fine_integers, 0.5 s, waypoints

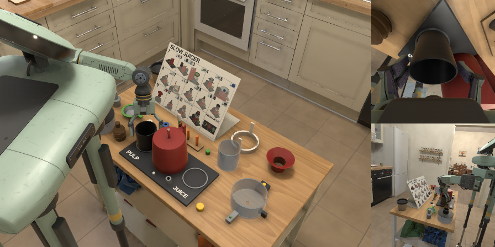R 473 -128 87, -33 -11 -94, 30 -95 0, 104. Base. Camera -441 -549 1100, 69 19 -70, 26 -97 -1
47347,-12818,8675,30049,4689,-5314,10406,0,0,0

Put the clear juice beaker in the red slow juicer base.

47328,-12823,11866,30048,4692,-5311,10408,1,19,0
